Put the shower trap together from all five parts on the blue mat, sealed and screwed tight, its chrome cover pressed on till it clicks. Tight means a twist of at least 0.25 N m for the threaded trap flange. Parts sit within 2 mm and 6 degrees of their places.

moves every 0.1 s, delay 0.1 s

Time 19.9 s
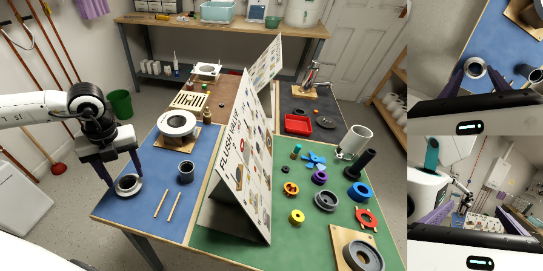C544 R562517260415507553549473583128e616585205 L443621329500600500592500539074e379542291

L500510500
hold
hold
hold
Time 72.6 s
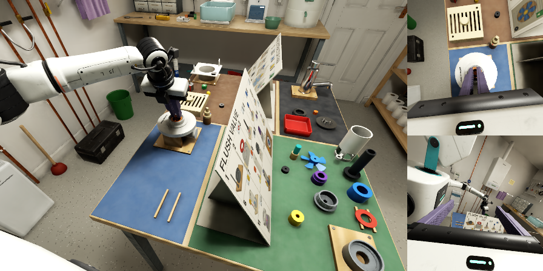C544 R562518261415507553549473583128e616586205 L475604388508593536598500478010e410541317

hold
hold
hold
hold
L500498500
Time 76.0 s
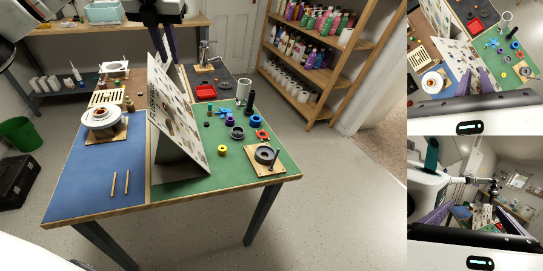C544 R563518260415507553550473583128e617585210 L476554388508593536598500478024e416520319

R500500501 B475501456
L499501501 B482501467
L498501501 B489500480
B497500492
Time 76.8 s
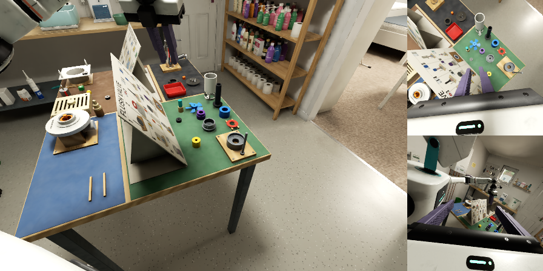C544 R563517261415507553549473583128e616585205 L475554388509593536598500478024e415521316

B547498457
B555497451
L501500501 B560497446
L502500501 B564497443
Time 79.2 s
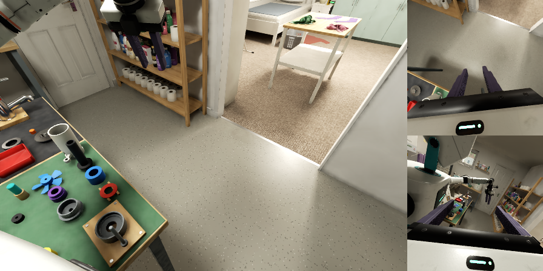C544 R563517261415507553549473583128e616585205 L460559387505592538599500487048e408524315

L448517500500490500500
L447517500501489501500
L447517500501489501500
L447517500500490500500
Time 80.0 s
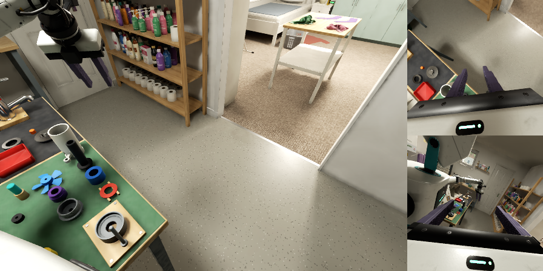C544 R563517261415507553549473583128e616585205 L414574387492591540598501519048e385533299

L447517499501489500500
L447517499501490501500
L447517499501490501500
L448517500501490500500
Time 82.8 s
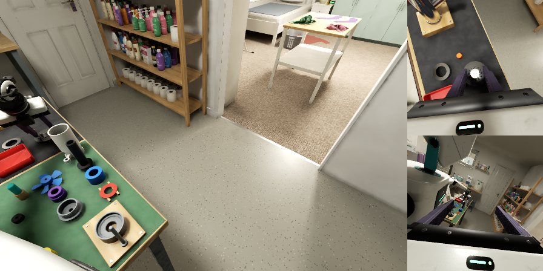C544 R562517261415507553549473583128e616585205 L343624386474590535580500560048e380543293

hold
L500499500500501500460
L500500500500501500460
L500500500500500500460
hold
L500500500500500500468
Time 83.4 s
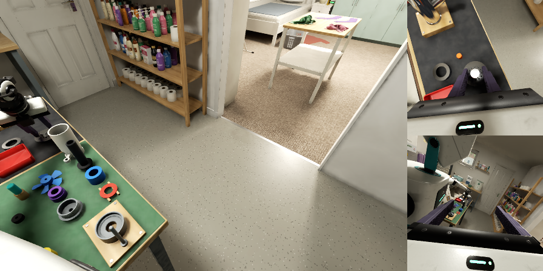C544 R562517261415507553549473583128e616585205 L343624386474590536581500559032e380543293

hold
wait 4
L500486500
L500471500
L500458500
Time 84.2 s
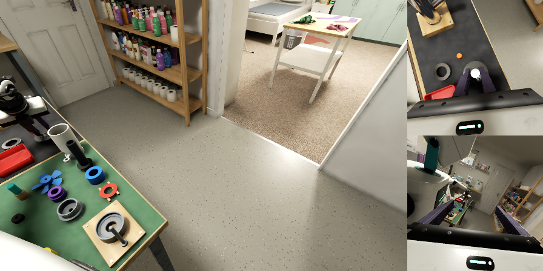C544 R562517261415507553549473583128e616585205 L343622386474590536581500559029e380542292

L500452500
L500450500
L501450499
L504450494
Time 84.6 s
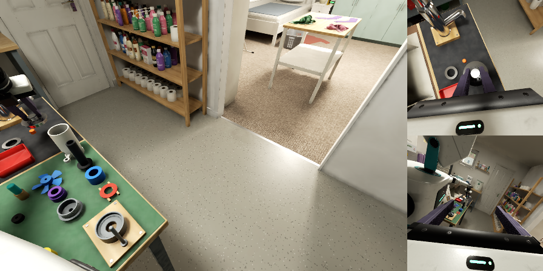C544 R562517261415507553549473583128e616585205 L343602386474590536581500559029e377538289

L507451489
L511453484
L514456481
L516457479
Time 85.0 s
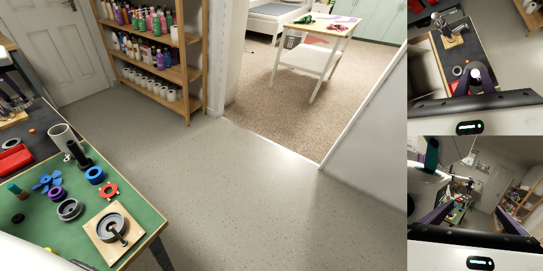C544 R562517261415507553549473583128e616585205 L347578381474590536581500559029e374535283

L516457478
L516458478
L515459479
L514464482
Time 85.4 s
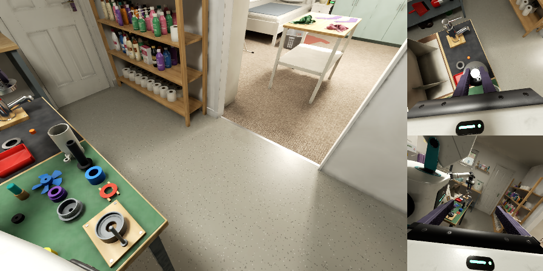C544 R562517261415507553549473583128e616585205 L354559371474590536581500559029e373534280

L512471486
L507484492
L503495498
hold
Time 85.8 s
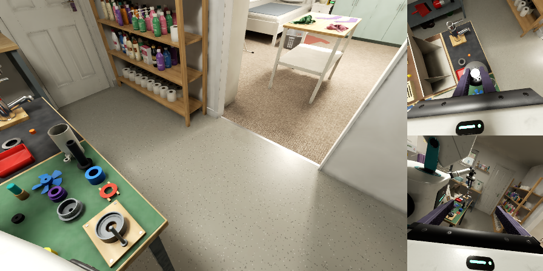C544 R562517261415507553549473583128e616585205 L357549366474590536581500559029e373533282

L500500500
B499500501
L500500500 B495500507
B488500517
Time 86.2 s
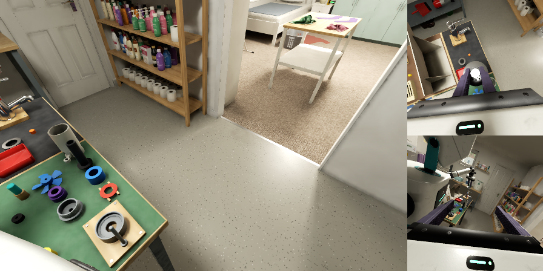C544 R562517261415507553549473583128e616585205 L358549366474590535581500559029e373533281

B480499530
L498500498 B472499542
R499500499 L498499498 B464498553
L498499498 B458498562
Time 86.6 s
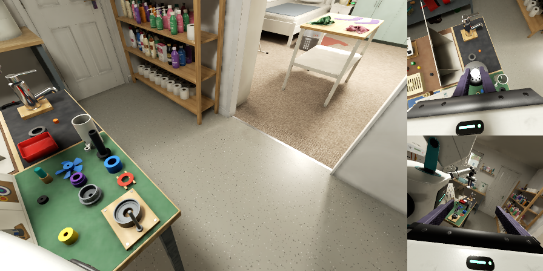C544 R562518261415507553549474583128e615585206 L357549366474590535581500559029e371533276

R499499499 B454497568
B452497572
L500500499 B450497575
L500500499500499500500 B450496576
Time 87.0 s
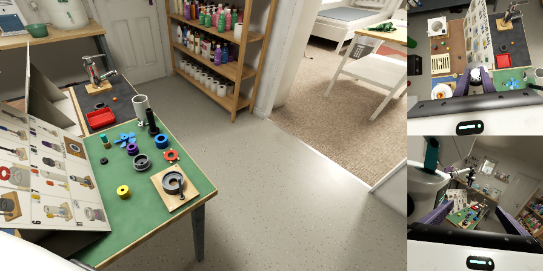C544 R562517261415507553549473583128e615585206 L357549366474590536581500559029e370533275

B451496574
B454497569
B458498563
L501500501 B464498555
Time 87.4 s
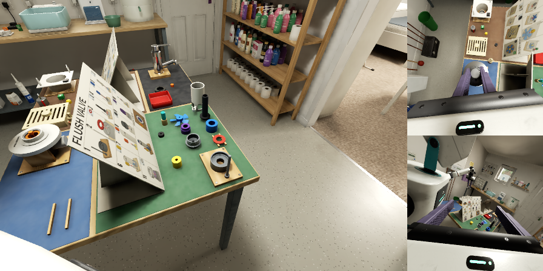C544 R562517261415507553549473583128e616585206 L357549365474590536580499560029e373533281

B470498545
L502500502 B477499534
L502500502 B486500522
R501501501 L501500502499500501500 B494500509
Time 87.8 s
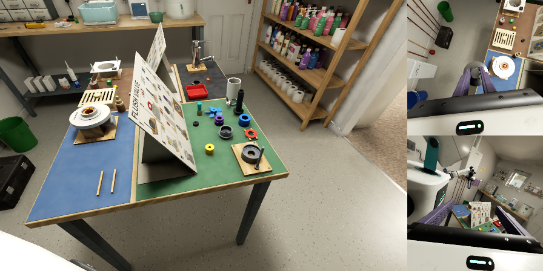C544 R562517261415507553549473583128e616585206 L357549366474590536580499559029e373533282

L502500503
hold
hold
L499501499
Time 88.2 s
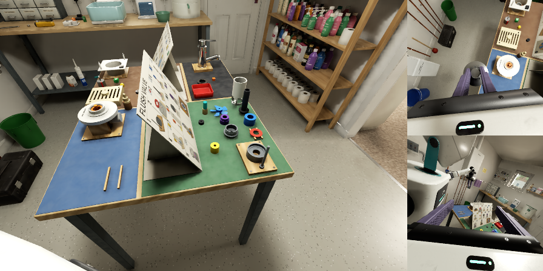C544 R562518261415507553549473583128e616585205 L358549366473590535580501559029e373533282

hold
hold
L509509509500502500500
L518520519500504500500
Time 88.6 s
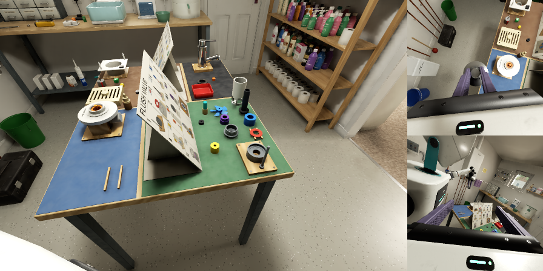C544 R562518261415507553549473583128e616585205 L358549366474590535580500559029e373533282

L525528527500506500500
L529531531500508500500
L531533532501508500500
L532533532501508500500
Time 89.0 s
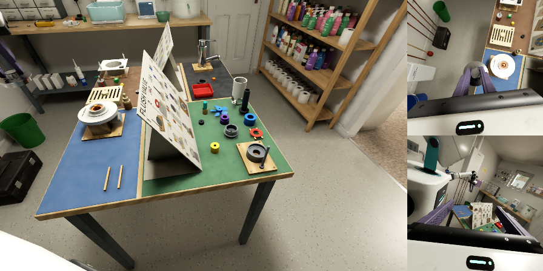C544 R562518261415507553549473583128e616585205 L369562378477590537586501551029e376534287

L531533532500508499500
L531533532500508499500
L531534532501508500500
L530534531501508500500
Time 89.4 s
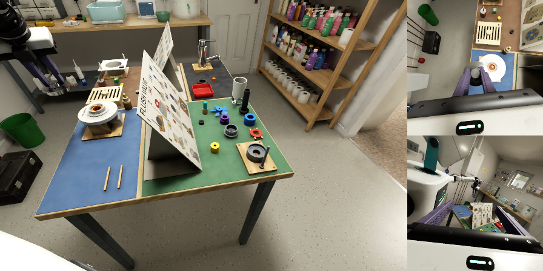C544 R562518261415507553549473583128e616585205 L383577393482590539591501541029e382536296

L526531527501507500500
L520528521501506500500
L512523513501504500500
L506518506501503500500
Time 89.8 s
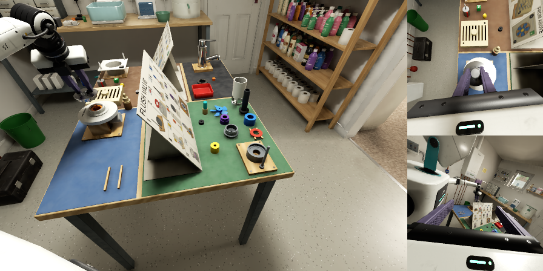C544 R562518261415507553549473583128e616585205 L393590403486590541595500531029e388539302

L502510502
L500502500
hold
hold
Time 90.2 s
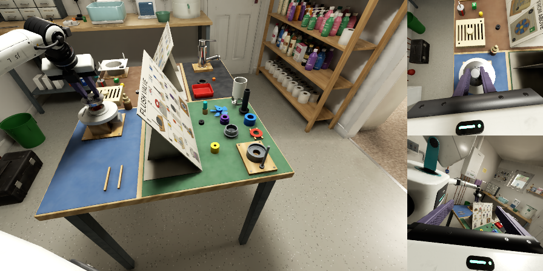C544 R562518261415507553549473583128e616585205 L394594404487590542595500530029e388540302

hold
L500500500
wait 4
L501505497
L502510495
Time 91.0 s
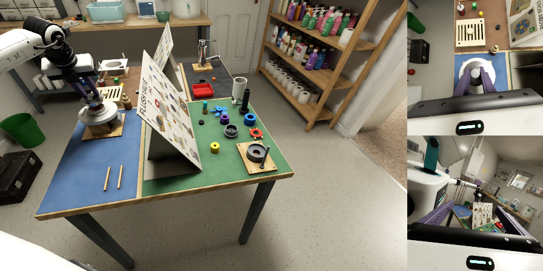C544 R562518261415507553549473583128e616585205 L394594404487590542595500530029e388540302

L501513496e496498497
L500514499e499500499
L500513500
L500513499
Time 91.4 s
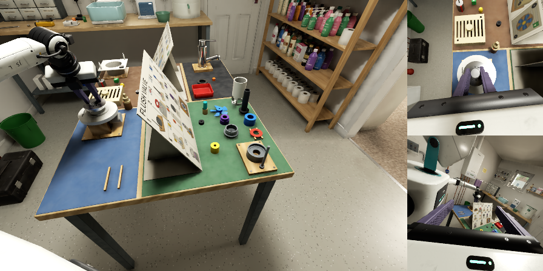C544 R562518261415507553549473583128e616585205 L394600403487590542595500530029e387540301

L500509500
L500508500
L500509500499500500500
L500513500
